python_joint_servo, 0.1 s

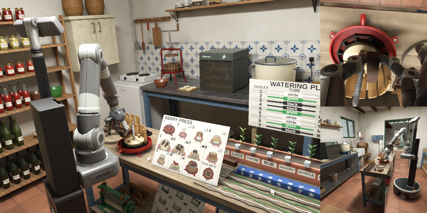R joints -37 14 13 125 -26 40 -53, 380 330 129, 16 5 -99, -25 97 0, 21, tips 0 -24 175, 30 95 177, 0 20 178, -30 95 176. Torso joints 718. Base. Camera -309 -1169 799, 53 79 -30, 82 -57 -8
arm.servo_j([-0.642, 0.244, 0.234, 2.180, -0.447, 0.697, -0.929])
arm.gripper.move(0.021)
arm.move_thumb(0.000, -0.024, 0.175)
arm.move_index(0.030, 0.095, 0.177)
arm.move_middle(0.000, 0.020, 0.178)
arm.move_ring(-0.030, 0.095, 0.176)
torso.move(0.718)
base.move(0.000, 0.000, 0.000)

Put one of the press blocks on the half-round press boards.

arm.servo_j([-0.647, 0.253, 0.232, 2.183, -0.451, 0.683, -0.915])
arm.gripper.move(0.006)
arm.move_thumb(0.000, 0.001, 0.164)
arm.move_middle(0.000, -0.018, 0.157)
